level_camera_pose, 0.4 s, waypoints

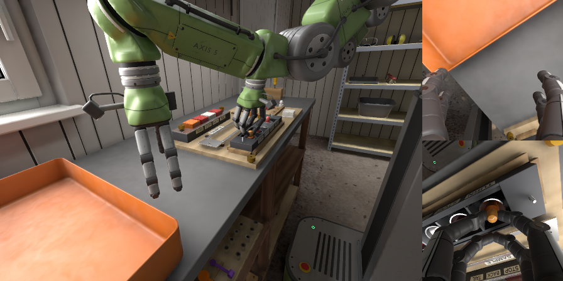R 108 238 614, -11 98 16, -86 -2 -51, 11, tips 18 -13 146, 18 13 145, -18 6 143, -18 -4 143. L -112 185 318, 0 100 0, -38 0 92, 126, tips 18 74 147, 18 -74 147, -18 -74 147, -18 74 147. Base. Camera 1152, -2 40 92, 100 6 0
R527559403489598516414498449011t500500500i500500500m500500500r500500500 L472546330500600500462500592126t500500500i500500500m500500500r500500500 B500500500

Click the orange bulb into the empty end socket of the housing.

R527560404488598516414498449014t500498500i500501500m500501500r500499500
